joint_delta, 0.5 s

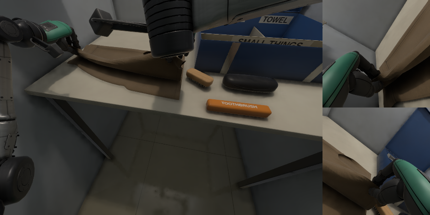R joints 152 25 -109 115 -127 85 -76, 628 -26 101, 45 -8 -89, 87 -17 46, 0, tips 17 37 125, 21 53 126, 8 50 126, -12 47 122, -28 49 109. L joints 68 26 1 91 33 -66 -28, 777 341 55, 54 16 -83, -80 39 -45, 1, tips 15 -36 125, 22 -52 126, 4 -52 126, -13 -48 122, -28 -49 109. Torso joints 34. Base. Head 0 22. Camera 290 0 264, 65 0 -76, 0 -100 0

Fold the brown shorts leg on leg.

R502501532357543432358499t503536481i498479490m497488494r500500500l500501500 L573487441447424491517499t504463481i496523489m501510495r500500500l500500500 B500500500
